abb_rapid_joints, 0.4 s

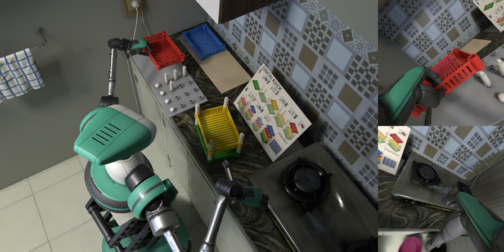R joints 122 105 -77 132 -101 100 -130, 341 -428 1143, 0 1 -100, 86 -51 0, 96, tips 15 -12 123, 21 106 124, 4 106 125, -13 107 122, -28 104 102. L joints 35 41 39 78 56 -87 -44, 513 594 1020, 35 -6 -94, -92 18 -35, 0, tips 17 -46 120, 23 -58 125, 6 -57 125, -10 -43 56, -22 -42 51. Torso joints 254. Base. Camera -124 -688 2438, 32 44 -84, 80 -60 -1
T_ROB_R: MoveAbsJ [121.7,105.5,-77.2,131.8,-100.9,100.0,-129.5], vmax, fine, tool0;
T_ROB_R: g_MoveTo 96.0;
T_ROB_R: Set_thumb [14.9,-12.0,123.1];
T_ROB_R: Set_index [21.1,105.7,124.2];
T_ROB_R: Set_middle [4.0,106.3,125.3];
T_ROB_R: Set_ring [-12.5,106.7,121.6];
T_ROB_R: Set_little [-28.1,104.4,102.2];
T_ROB_L: MoveAbsJ [35.0,40.6,38.9,78.4,55.9,-86.7,-44.2], vmax, fine, tool0;
T_ROB_L: g_MoveTo 0.0;
T_ROB_L: Set_thumb [16.5,-46.3,120.2];
T_ROB_L: Set_index [23.1,-57.8,124.9];
T_ROB_L: Set_middle [5.8,-56.6,124.6];
T_ROB_L: Set_ring [-10.1,-42.6,56.0];
T_ROB_L: Set_little [-21.9,-41.8,50.8];
Set_torso [253.9];
Set_base [0.0,0.0,0.0];

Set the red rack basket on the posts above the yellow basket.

T_ROB_R: MoveAbsJ [121.7,105.6,-77.2,131.8,-100.9,99.9,-129.6], vmax, fine, tool0;
T_ROB_L: MoveAbsJ [29.5,33.2,38.3,100.4,55.5,-91.7,-31.6], vmax, fine, tool0;
T_ROB_L: g_MoveTo 0.5;
T_ROB_L: Set_thumb [22.5,-85.3,91.2];
T_ROB_L: Set_index [18.1,-27.8,107.9];
T_ROB_L: Set_middle [4.5,-29.8,105.7];
T_ROB_L: Set_ring [-10.7,-42.6,56.0];
T_ROB_L: Set_little [-21.5,-41.8,50.7];
